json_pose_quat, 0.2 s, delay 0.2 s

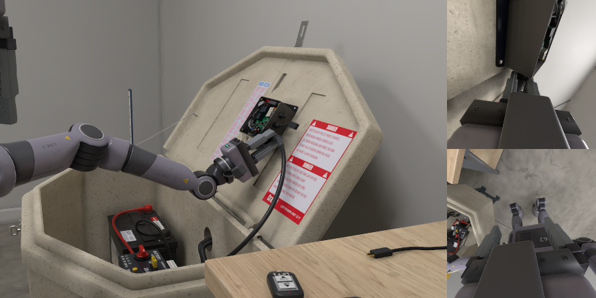R 338 42 1136, 0 0 -100, 0 -100 0, 94. L 380 867 967, 62 62 48, -34 -34 88, 21. Camera 738 -268 1211, -38 90 -22, 92 40 1
{"right": {"position": [0.338, 0.042, 1.136], "rotation": [0.000, -1.000, 0.000, -0.001], "gripper": 0.094}, "left": {"position": [0.380, 0.867, 0.967], "rotation": [0.329, 0.195, 0.472, 0.794], "gripper": 0.021}}

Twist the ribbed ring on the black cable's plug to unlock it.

{"right": {"position": [0.339, 0.041, 1.135]}, "left": {"position": [0.383, 0.865, 0.967], "rotation": [0.346, 0.170, 0.404, 0.830], "gripper": 0.000}}
